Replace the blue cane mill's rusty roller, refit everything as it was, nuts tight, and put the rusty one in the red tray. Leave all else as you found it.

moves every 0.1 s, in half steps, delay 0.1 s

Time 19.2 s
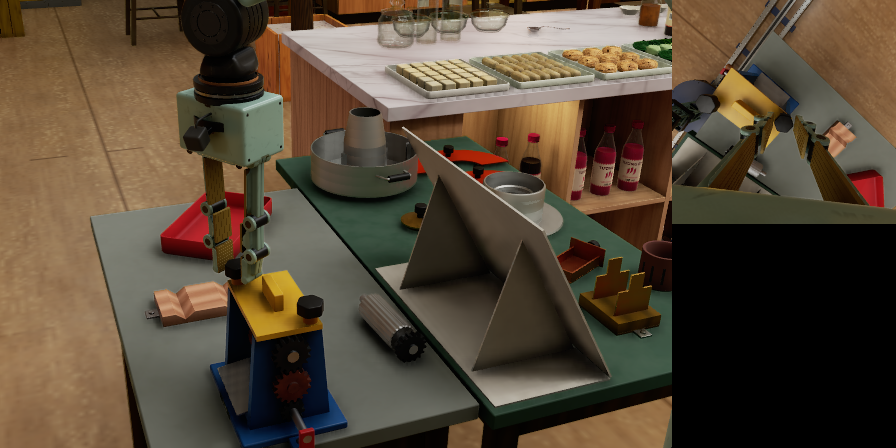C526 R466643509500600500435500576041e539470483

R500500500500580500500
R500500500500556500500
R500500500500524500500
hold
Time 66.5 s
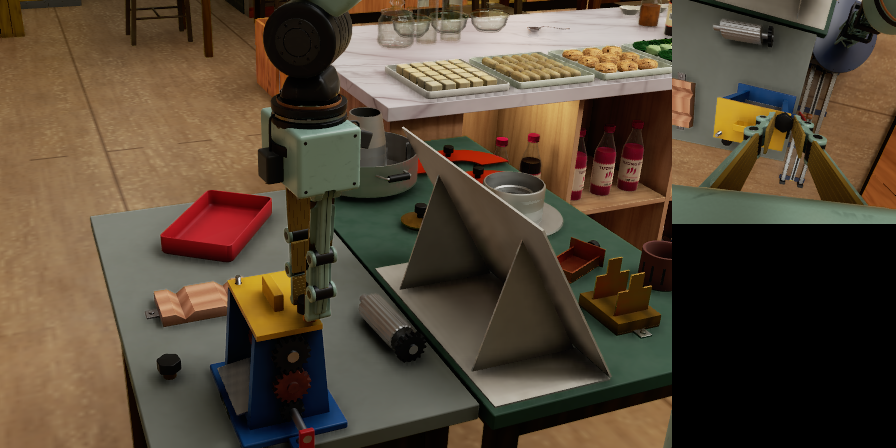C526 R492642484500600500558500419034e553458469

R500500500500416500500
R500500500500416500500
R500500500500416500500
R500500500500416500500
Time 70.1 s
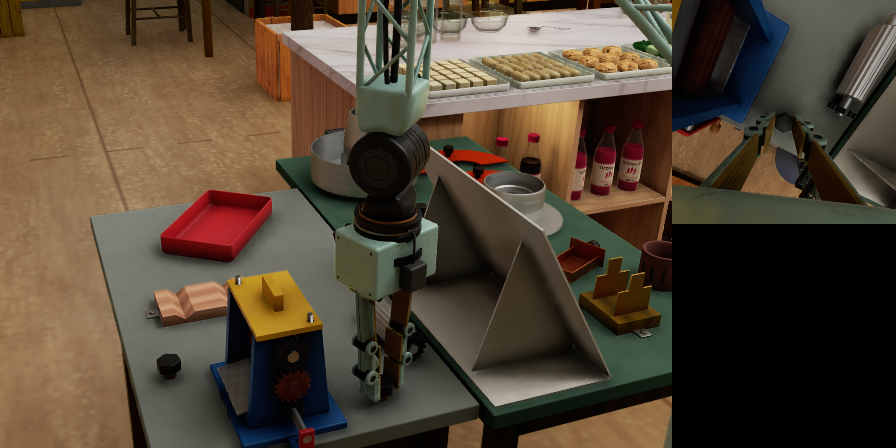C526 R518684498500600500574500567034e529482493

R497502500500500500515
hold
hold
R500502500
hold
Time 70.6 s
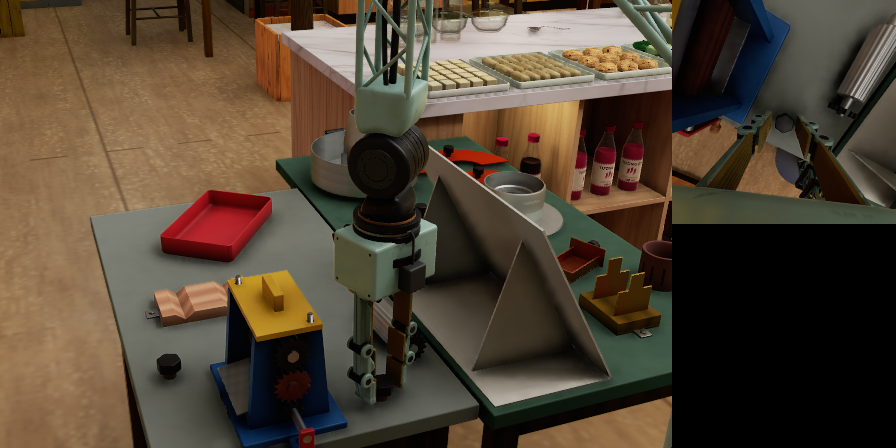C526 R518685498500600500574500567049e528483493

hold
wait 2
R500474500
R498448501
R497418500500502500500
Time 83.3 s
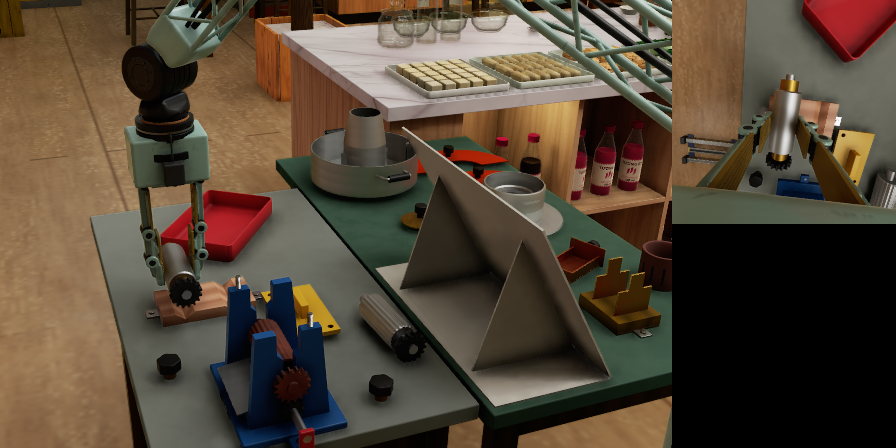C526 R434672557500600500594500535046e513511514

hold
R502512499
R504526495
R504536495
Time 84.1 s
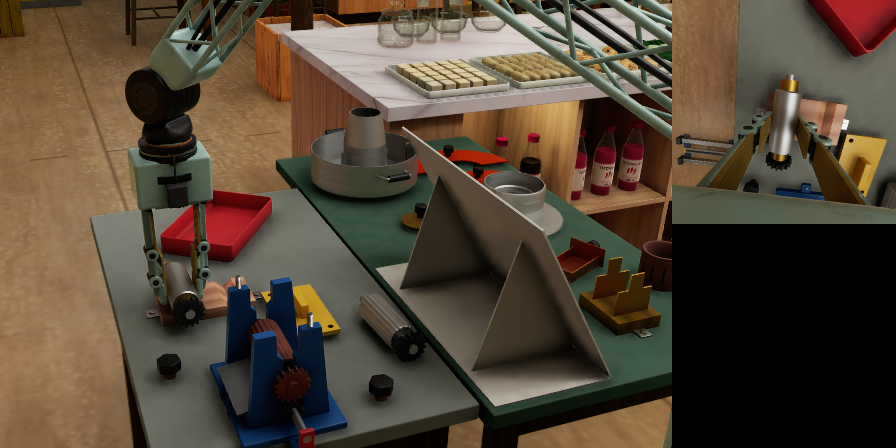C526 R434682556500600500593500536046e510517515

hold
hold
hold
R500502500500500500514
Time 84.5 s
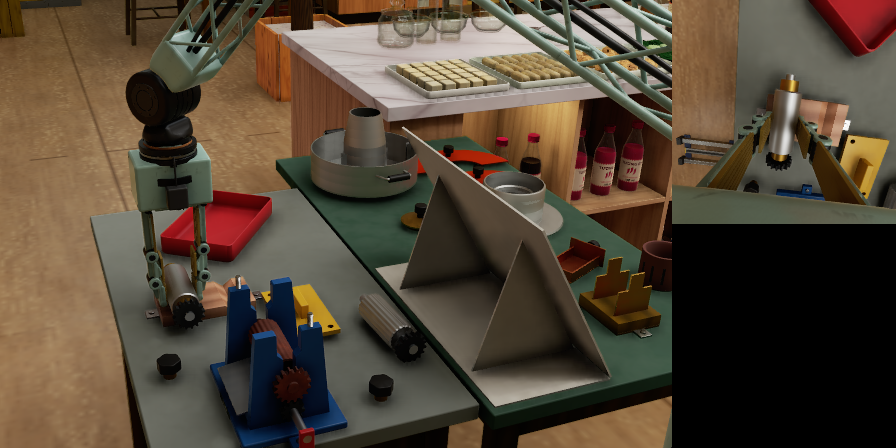C526 R434682556500600500593500536046e510517515

hold
hold
hold
hold
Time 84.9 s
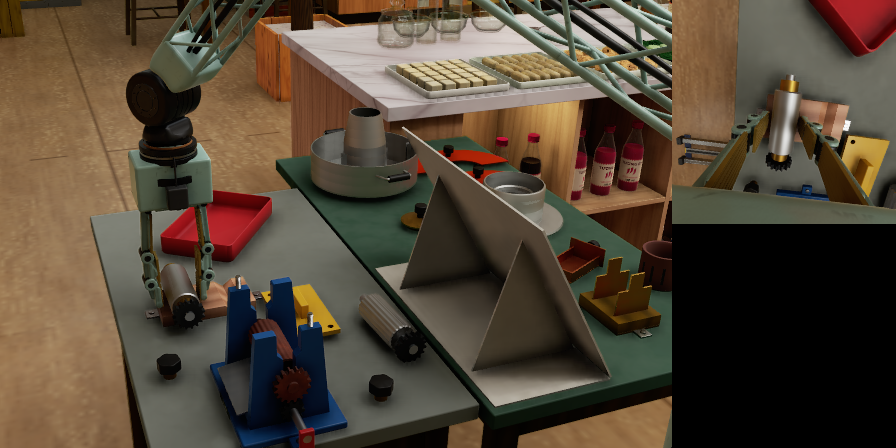C526 R434682556500600500593500536060e510517516

hold
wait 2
R500474500
R502446499
R504414495
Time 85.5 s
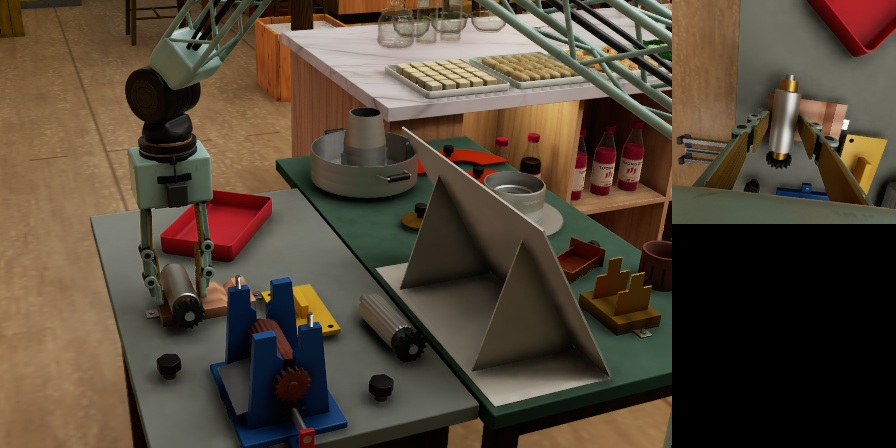C526 R435677556500600500593500536060e512513514

R509402488500500500506
R523402468
R537412450
R548430434
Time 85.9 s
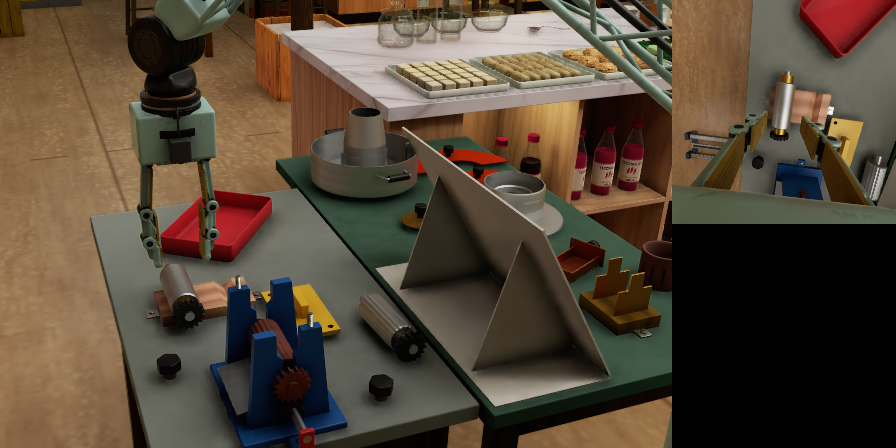C526 R439657550498600501593501536066e521497508

R557442425
R559452419
R560454416
R561456417
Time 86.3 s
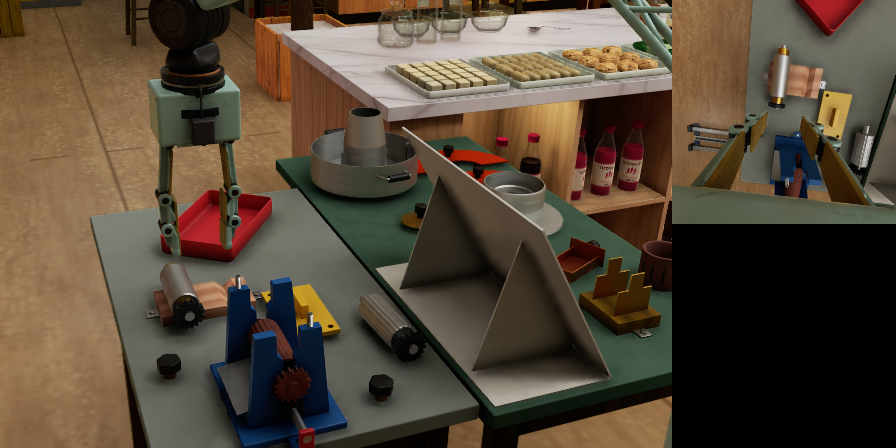C526 R451646533498600501593502536066e532481496

R561458417
R561464415
R563472413
R564490412
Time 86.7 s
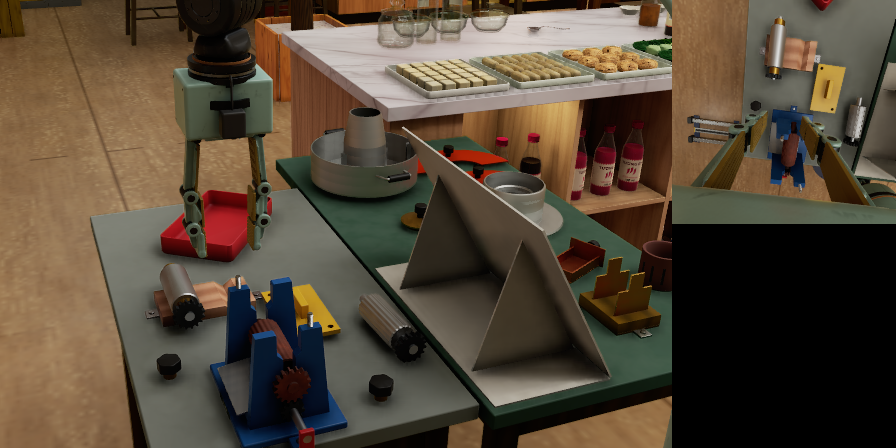C526 R464638516498600501593502536066e542468485

R564508415
R556536424
R546562438496500495500
R532590456
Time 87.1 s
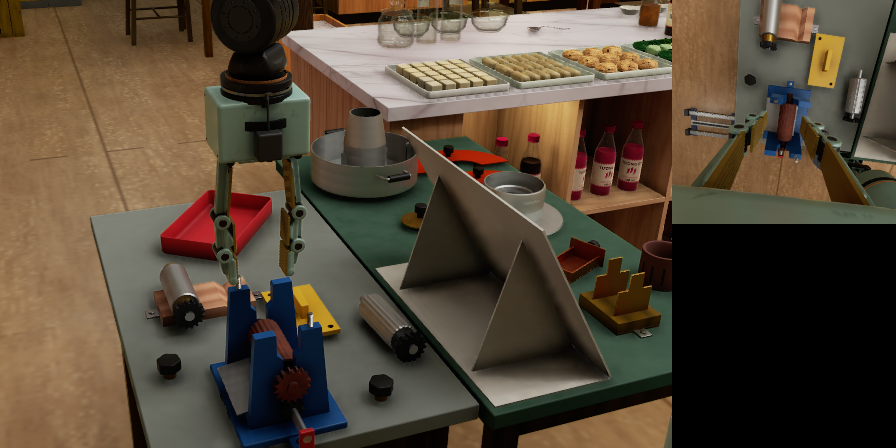C526 R476644500498600501593501536066e545465477

R523602470
R512600483
R507592492
R502570499
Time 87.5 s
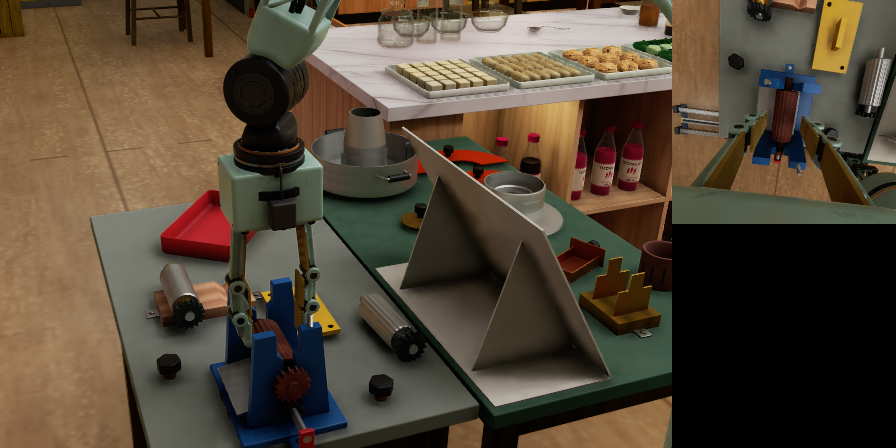C526 R480665495500600500593500536066e531476480

R500548500
R500522500
hold
hold
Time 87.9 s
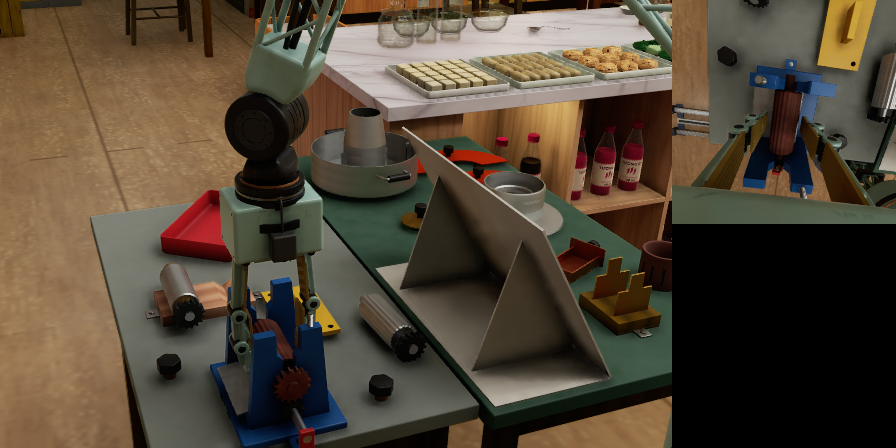C526 R480672496500600500593500536066e527480481

R502500499500500500467
hold
hold
hold
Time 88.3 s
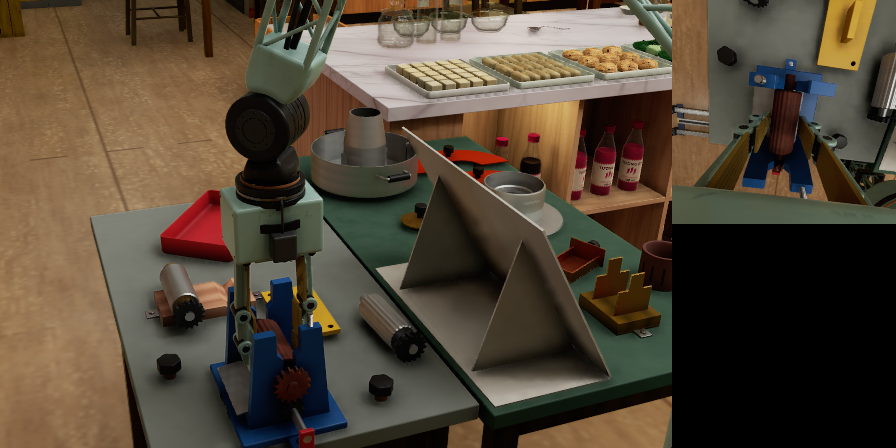C526 R480672495500600500593500536047e527480481

hold
hold
hold
hold
R500478500
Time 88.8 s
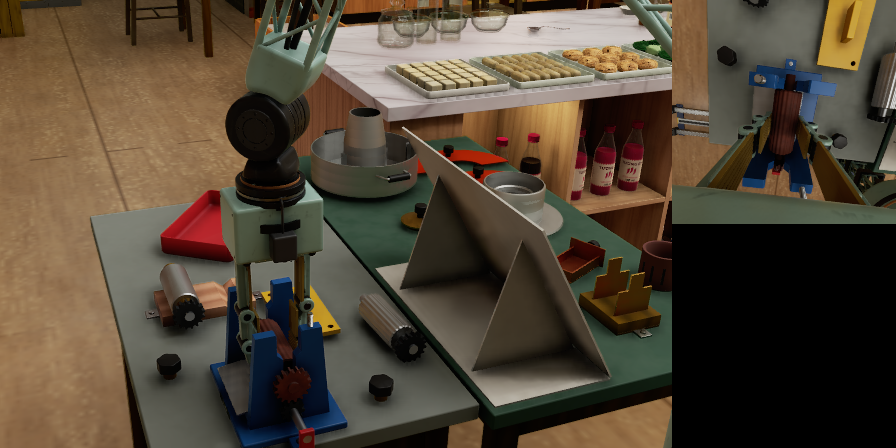C526 R480672495500600500593500536046e527480481

R498454501
R500424500
R498402501
R500388500
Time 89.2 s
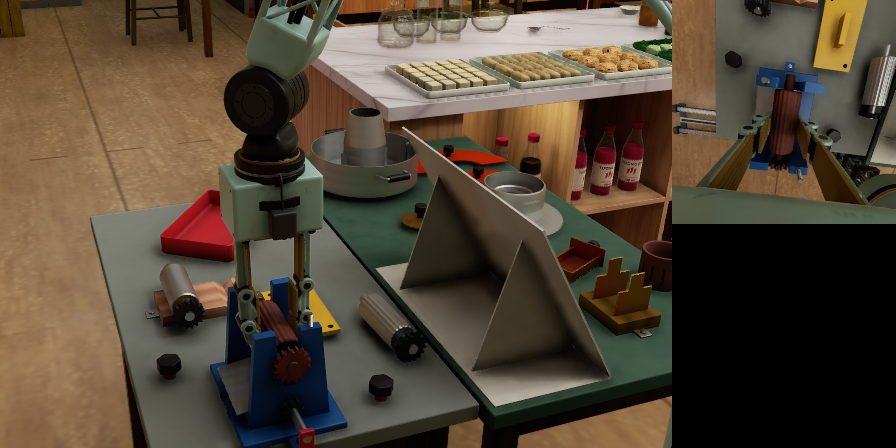C526 R480658495500600500593500536046e536471478

R498386501
R498398504
R497414512
R487440537500504500500
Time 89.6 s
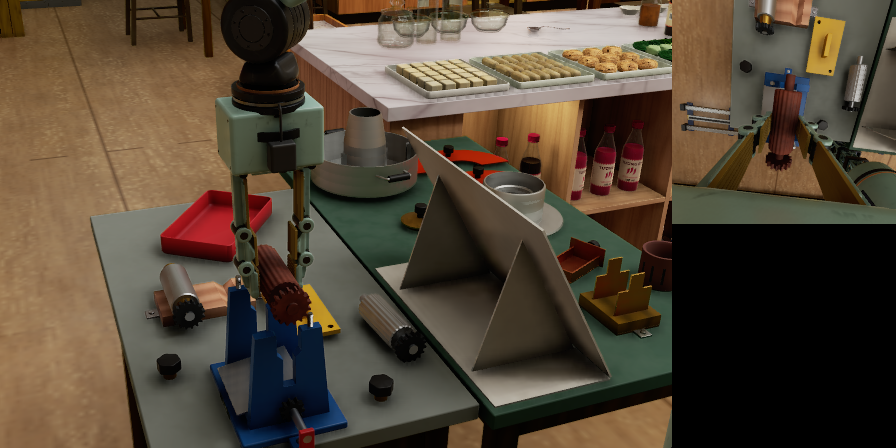C526 R480637497500600500593500536046e550461475

R479464563500508500500
R471486589500512500500
R471498601500516500500
R470510610501520502500
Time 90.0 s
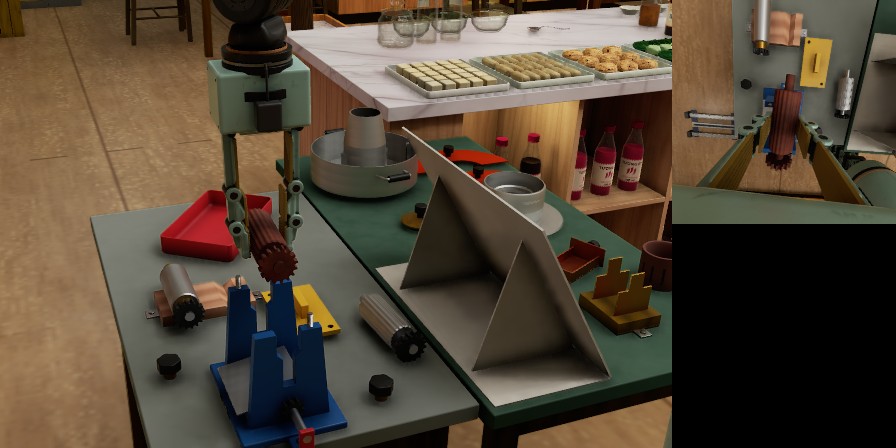C526 R474633513501600498596499528046e549464484

R470514610504520502500
R470518607505518504500
R470520604505518504500
R469522605504520502500
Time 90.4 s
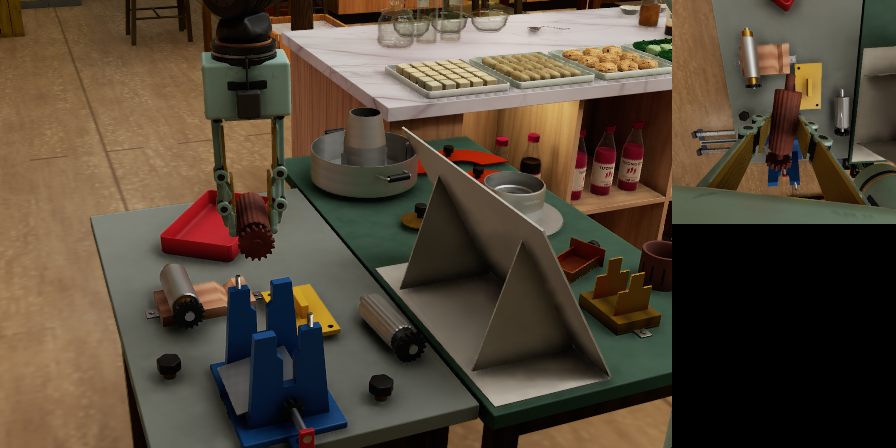C526 R467638539501600498599499512046e543472497

R469524605504520502500
R470528604504518502500
R469528603505518504500
R469528603505520504500
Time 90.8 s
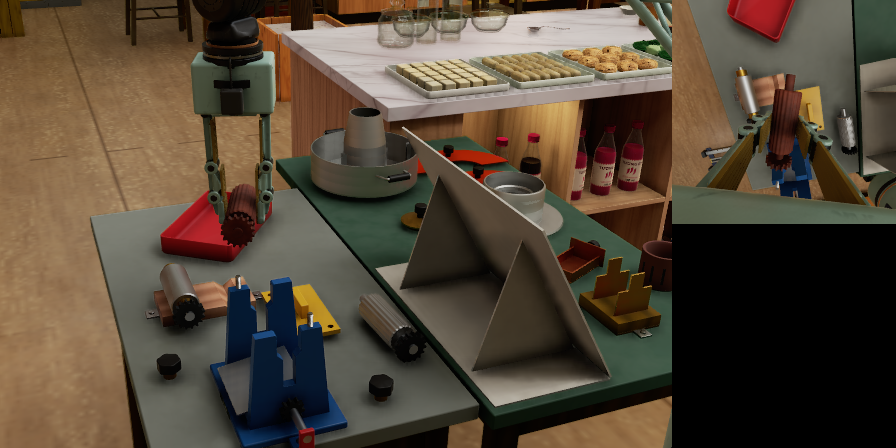C526 R460645561501600498600499498046e536484511

R470528604504520502500
R470528604504518502500
R468530604504518502500
R469530603505520504500
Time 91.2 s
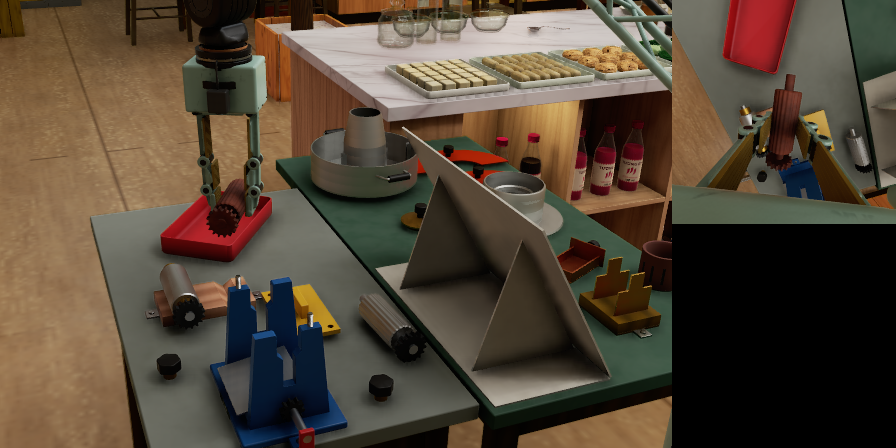C526 R454652583502600498599498483046e531498525

R470532604505518504500
R469530603505514504500
R469530603505510504500
R469532603504506502500
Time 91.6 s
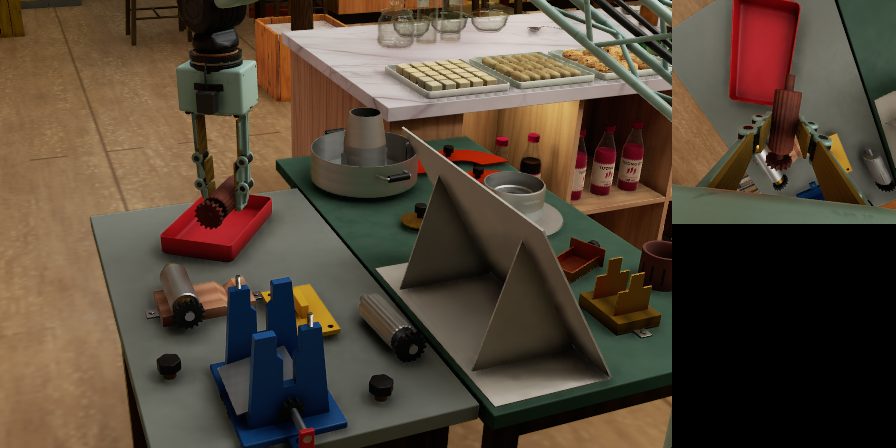C526 R448658602502600498597498474046e526516538

R469534603
R468536601
R470536594
R476532575
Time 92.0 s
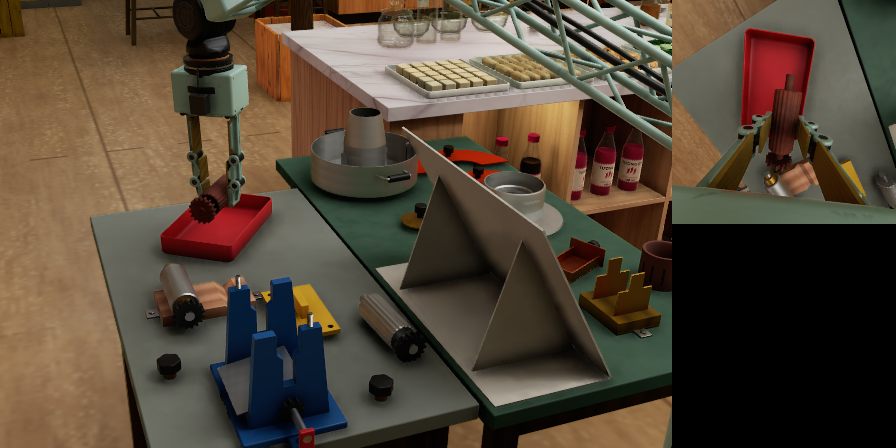C526 R442666623502600498596497473046e522540551

R481528552
R489512526
R495500506
R499492498502500503500
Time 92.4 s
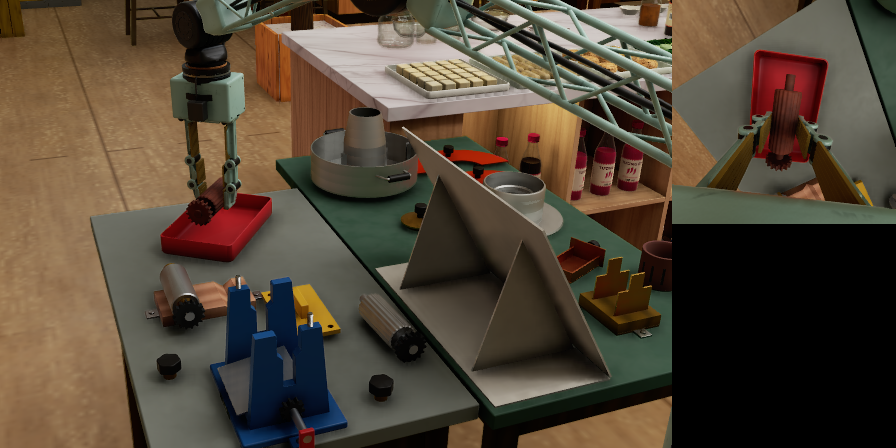C526 R440671630500600500596499473046e521550554

hold
hold
R499516498
R499538498
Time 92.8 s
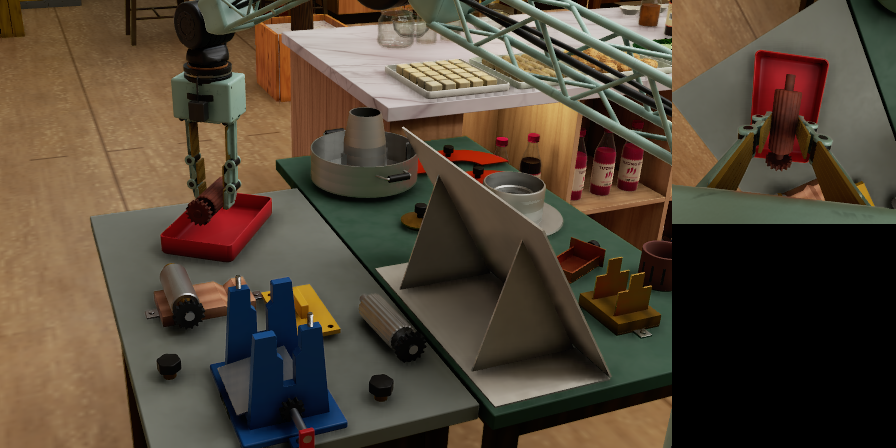C526 R440673630500600500596500473046e521549554

R499554498
R500550500
R500534500
R502524499
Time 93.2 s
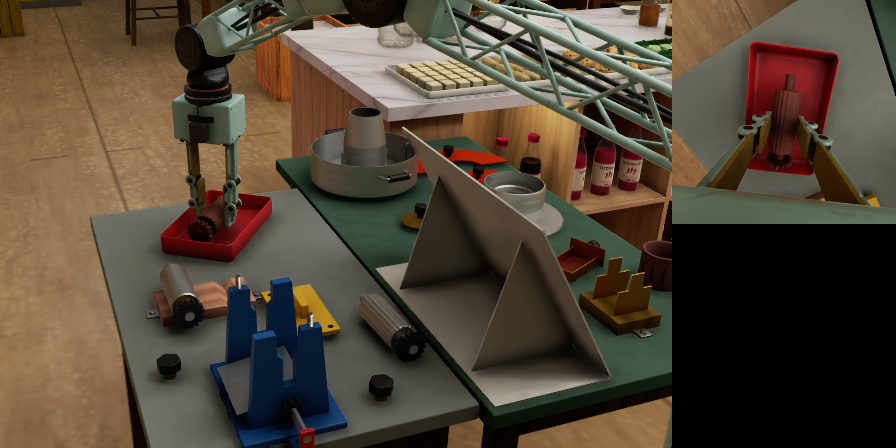C526 R439684630500600500596500473046e520556555

hold
R500498500
hold
hold
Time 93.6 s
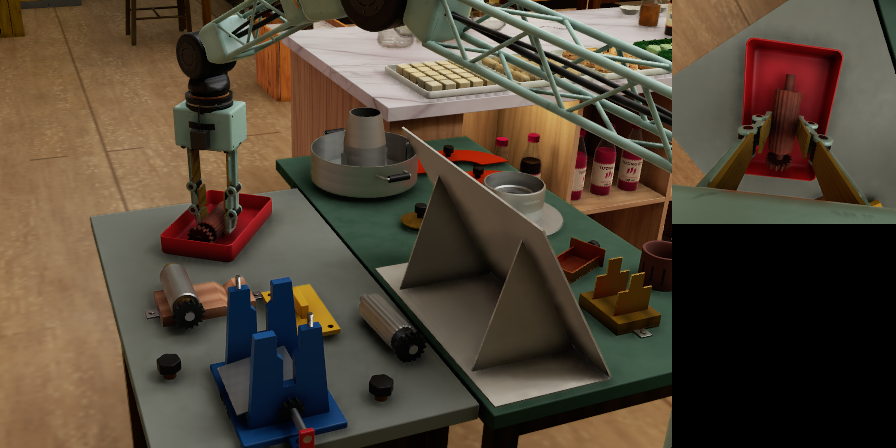C526 R440685630500600500596500473046e520556556

R500502500500500500514
hold
hold
hold
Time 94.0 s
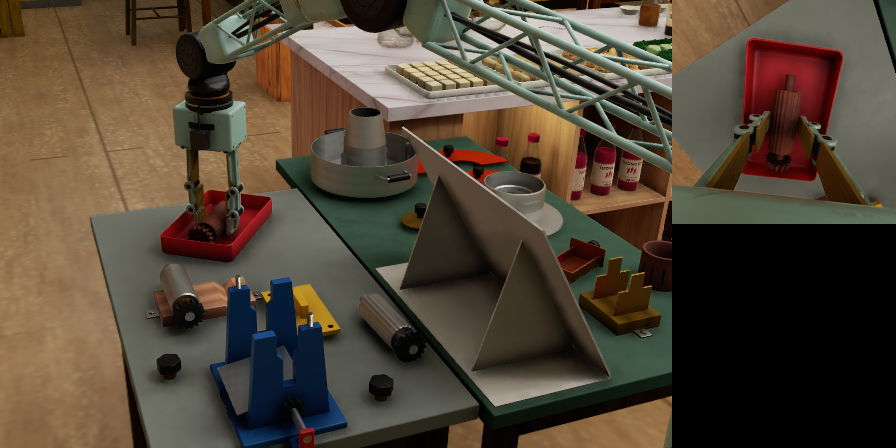C526 R439685630500600500596500473060e520556556

hold
hold
R500474500
R502448499
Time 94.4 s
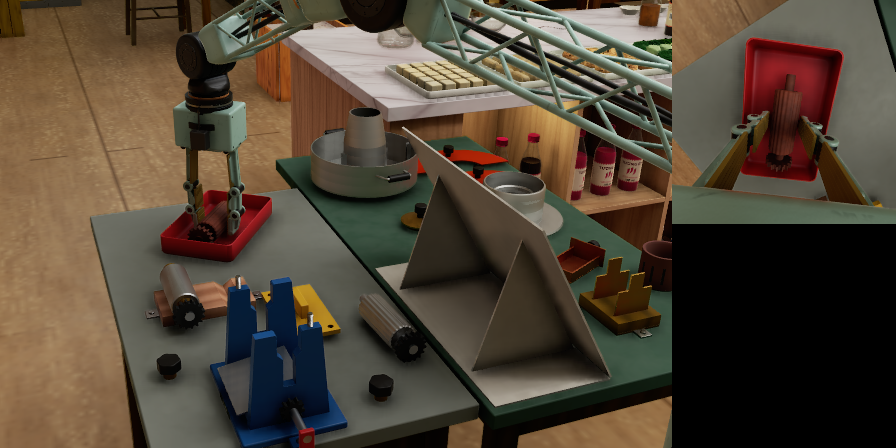C526 R439684630500600500596500473060e520555555

R504428495
R509430488
R527442470
R546454448499498498500
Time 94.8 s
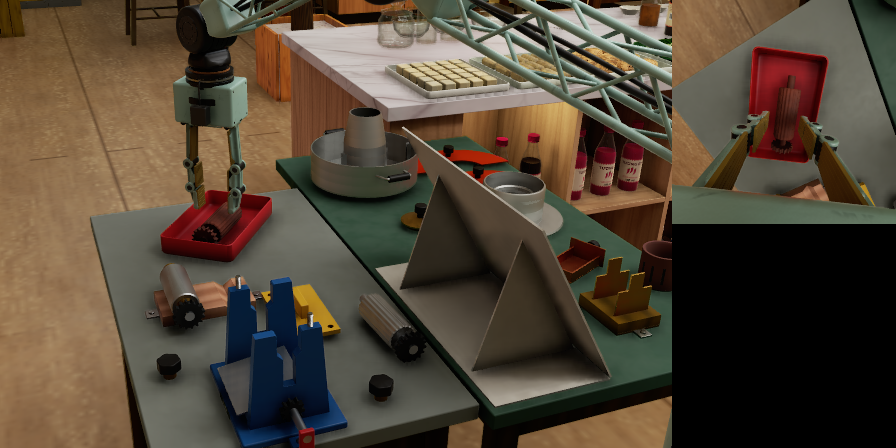C526 R442669627499600500596501473060e523541552

R562472429499488498500
R570482420499476498500
R577490416498470497500
R577494416498468497500
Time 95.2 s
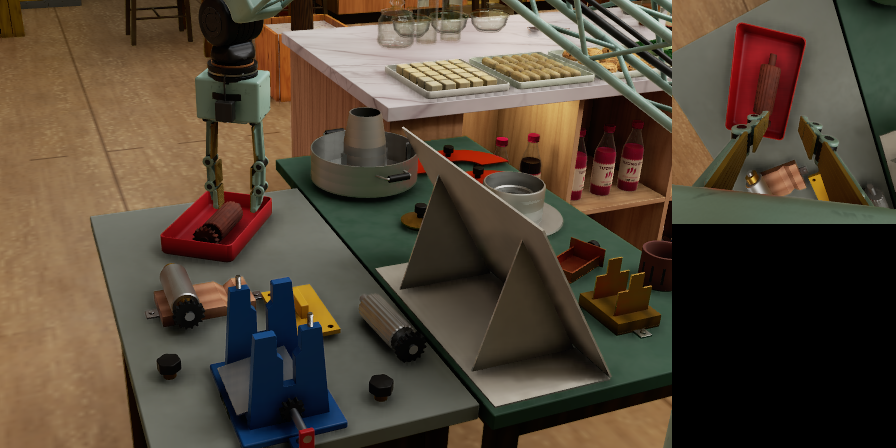C526 R457665611498600501599502487060e531516543

R574500415498470497500
R574502415496470495500
R574504415496468495500
R575506417496468495500
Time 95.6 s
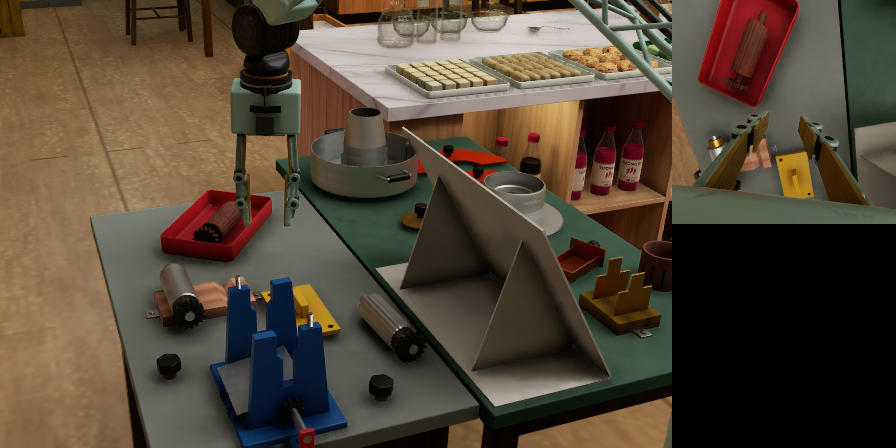C526 R473665593498600502599502511060e538499535

R575504417496470495500
R574506418496470495500
R574506418496470495500
R575506417495470496500
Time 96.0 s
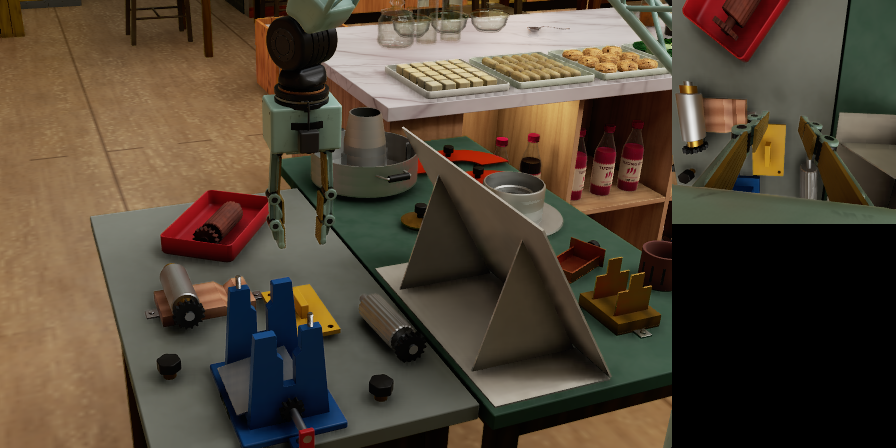C526 R489666576498600502595501532060e544488527

R574506415495478496500
R574506415496486495500
R574508415
R574508418
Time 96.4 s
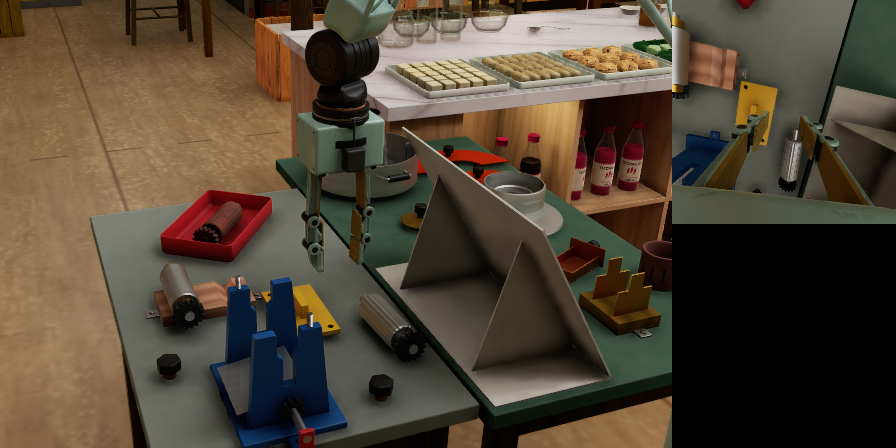C526 R505668558499600502590500543060e549479520

R573508421
R570510423
R555512437
R539512456
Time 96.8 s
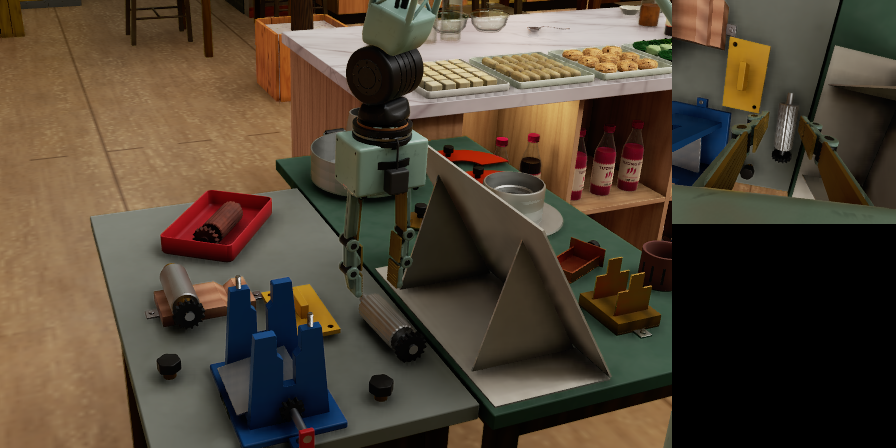C526 R520670541499600502590500543060e552474515

R520508477
hold
hold
hold
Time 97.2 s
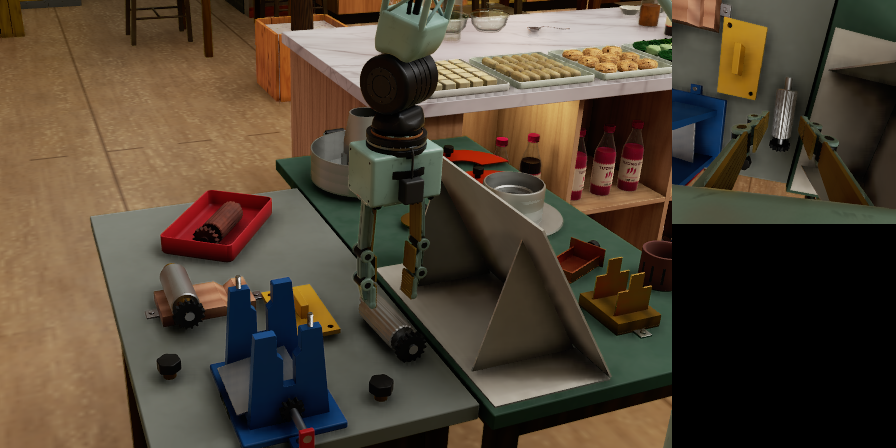C526 R522670539500600500590500543060e552474515

hold
hold
R500520500
R500542500
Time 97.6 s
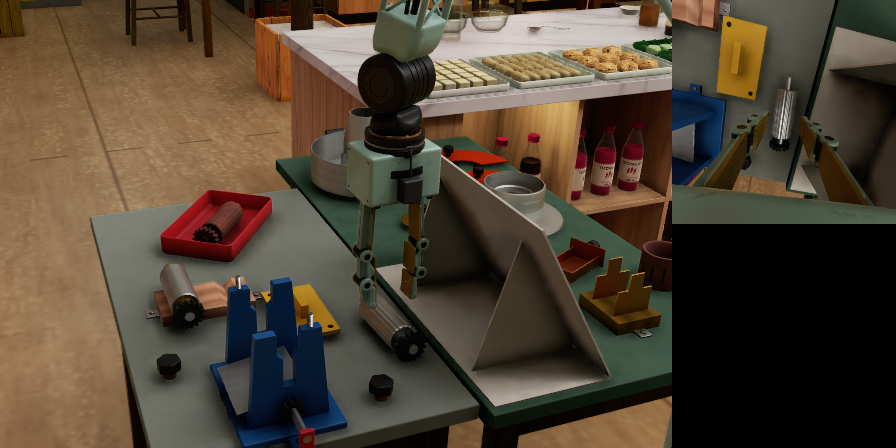C526 R522672539500600500590500543060e551475516

R498556501
R500554500
R500546500
R500536500
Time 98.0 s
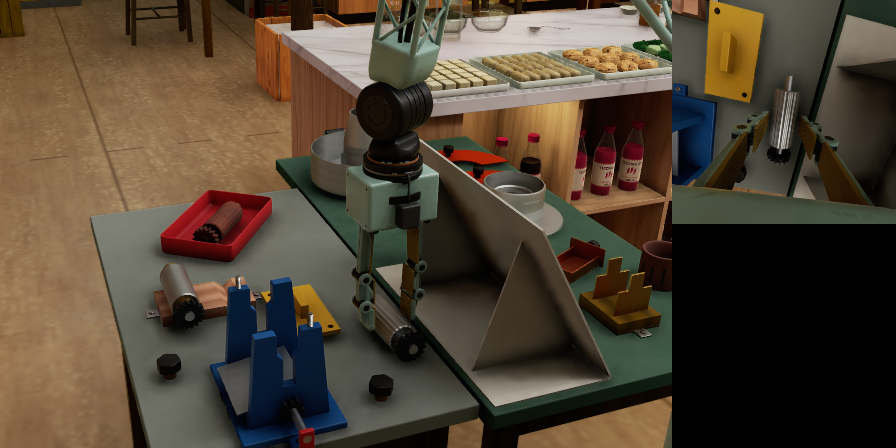C526 R522683539501600500590499543060e544484522

R500518500
R500506500
hold
R500498500501500502473
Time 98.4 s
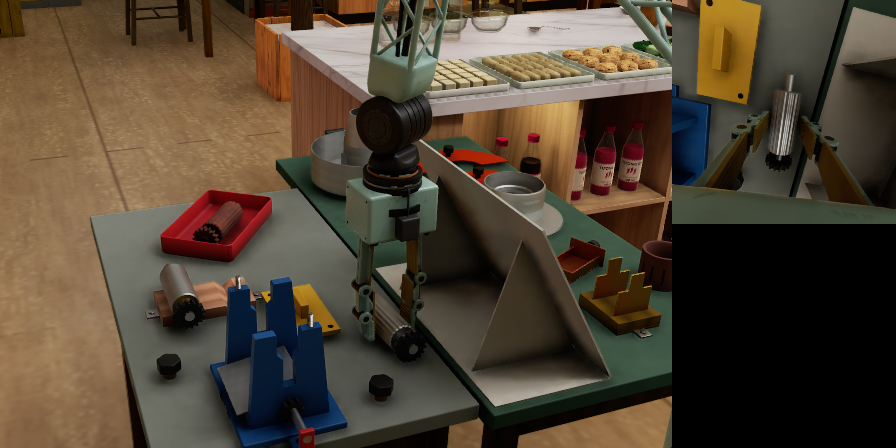C526 R522686539500600500590500543060e542486523

hold
hold
hold
hold
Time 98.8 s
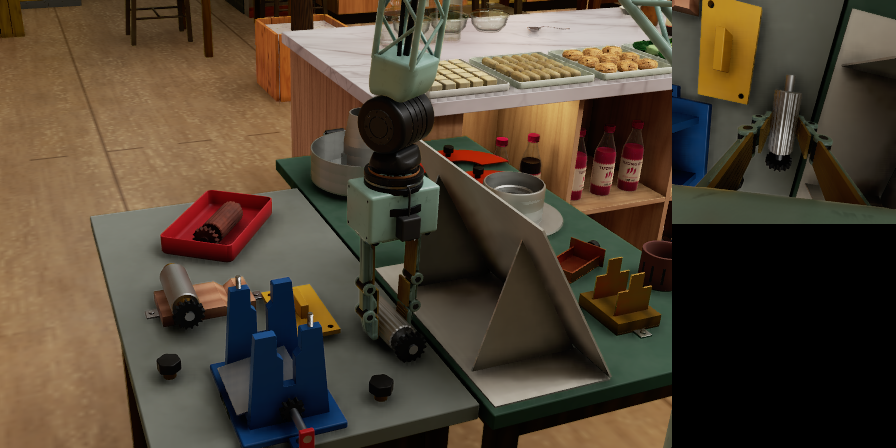C526 R522686539500600500590500543046e542486523

hold
hold
hold
R499480498
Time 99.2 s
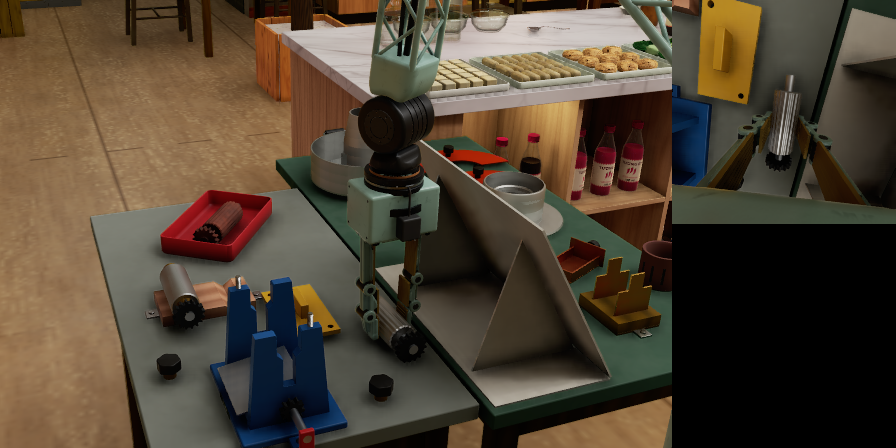C526 R522685539500600500590500543046e542486523

R498454497
R490424490
R478404481
R469400468
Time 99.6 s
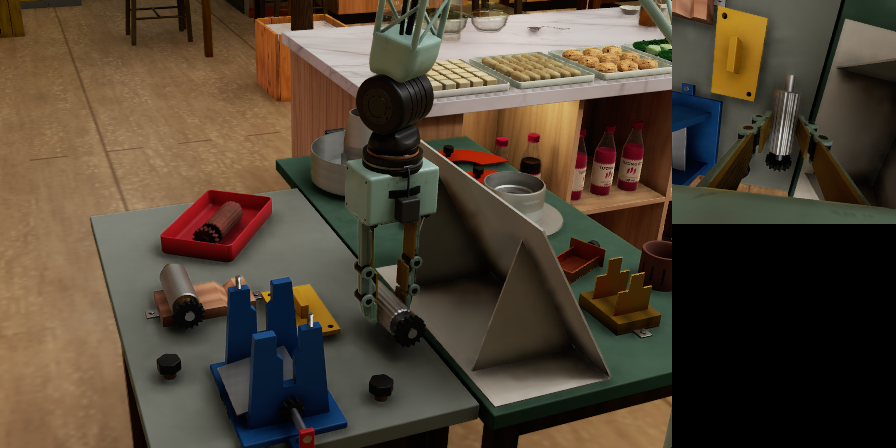C526 R519670536500600500590500543046e549476514

R460406460
R451418454
R446424448
R443428443
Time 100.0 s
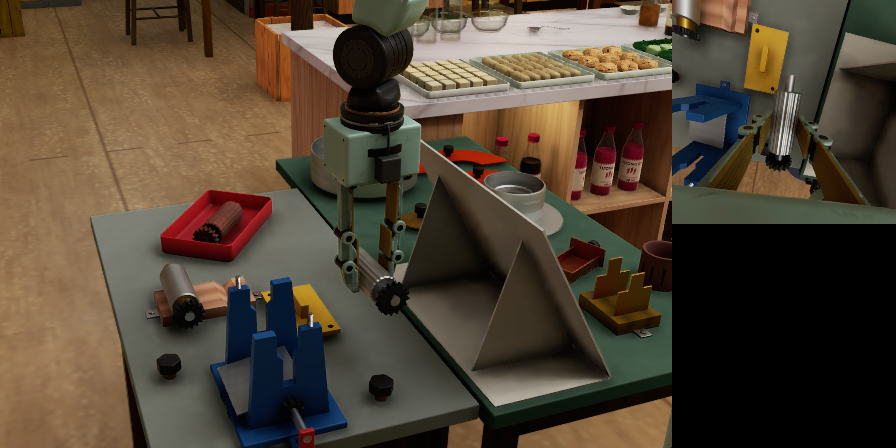C526 R511655527501600501590499543046e555465498

R440430443497502502500
R440434440497504502500
R437438439497506502500
R435444436498506501500
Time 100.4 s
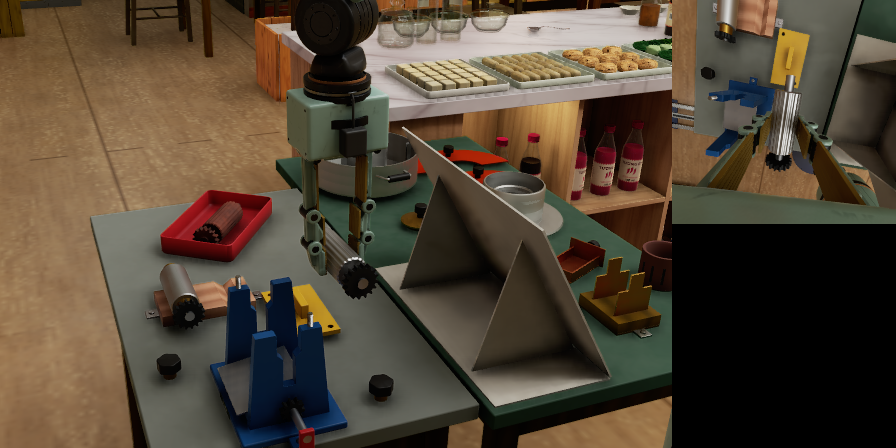C526 R496640513501600501592499540046e557459485

R432450436500506503500
R435466436498506504500
R441480437497506502500
R450506453
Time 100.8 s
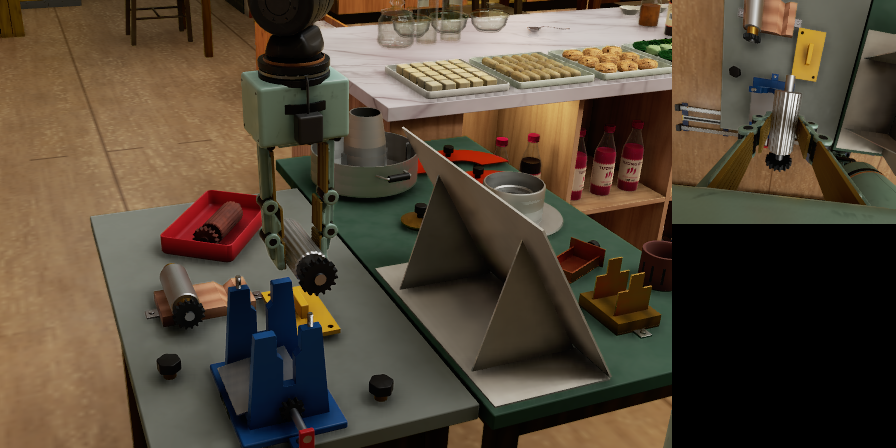C526 R483634499501600501593498536046e554458476

R464530465
R478544481
R491540492
R499522498
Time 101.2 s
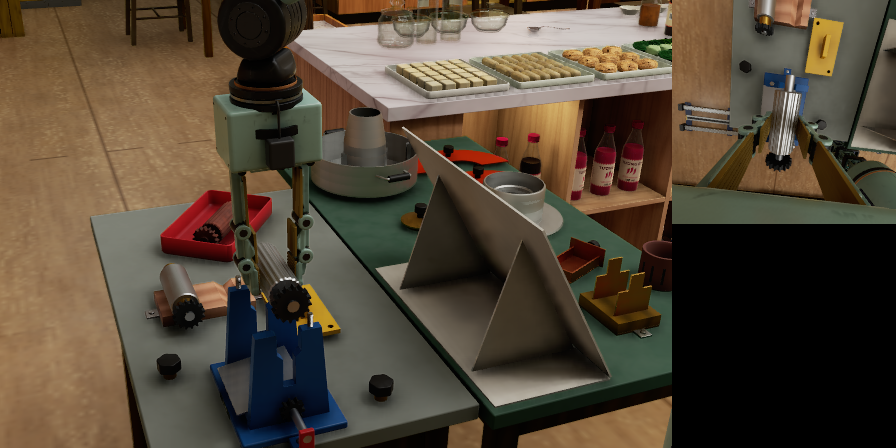C526 R480643496501600500593499536046e546463475

R500504500
R500494500
hold
R500498500
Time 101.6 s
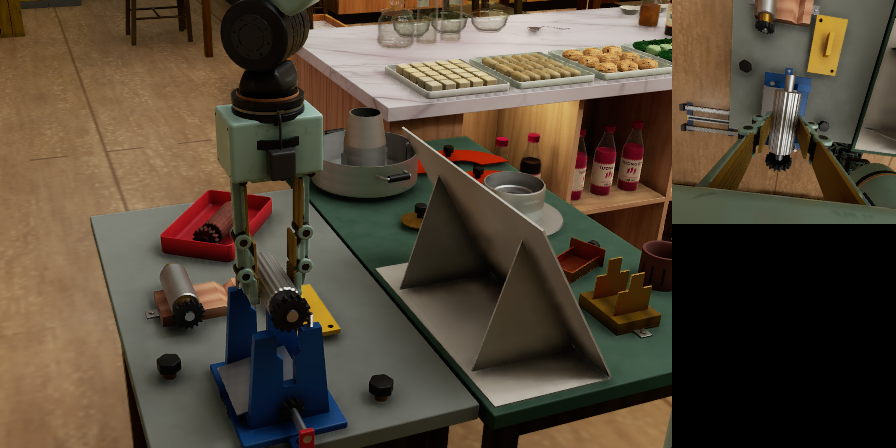C526 R480644496500600500593500536046e546464476

R500514500
R500530500
R501542502
R503542500
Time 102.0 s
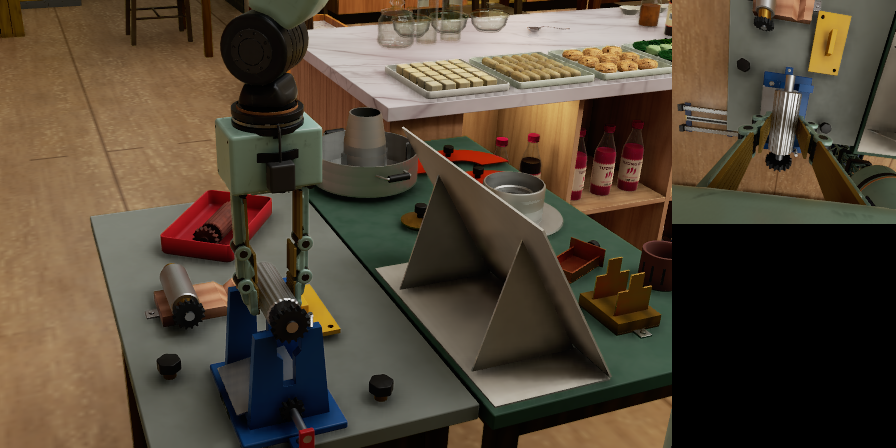C526 R479650496500600500593500536046e541467477

R502542499
R502542499
R500540500
R500542500
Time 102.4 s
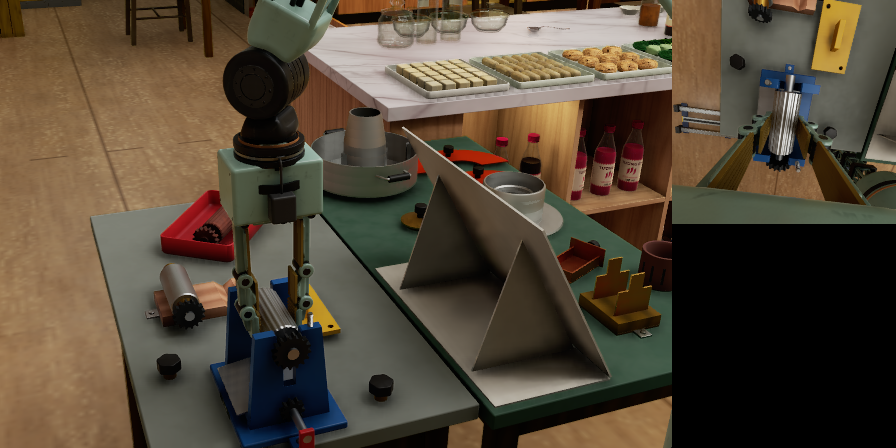C526 R480662496500600500593500536046e534473479

R500540500
R500536500
R500528500
R502520499
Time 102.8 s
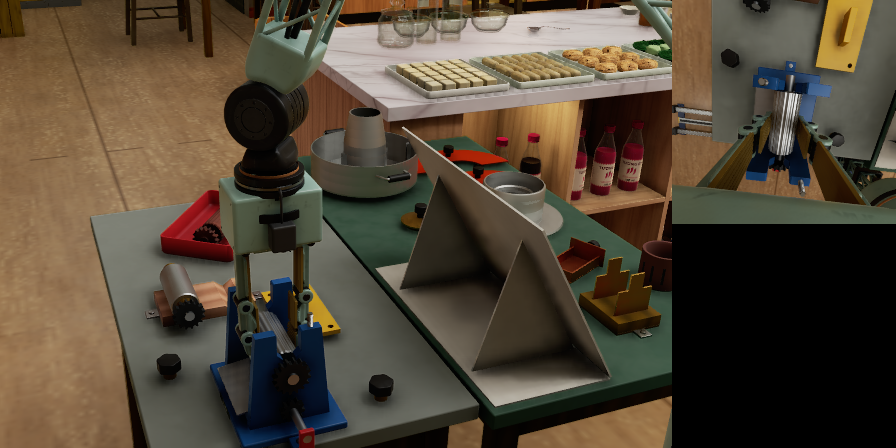C526 R480671496500600500593500536046e528479481

R500508500
R502498499
hold
hold
R501502502500500500514
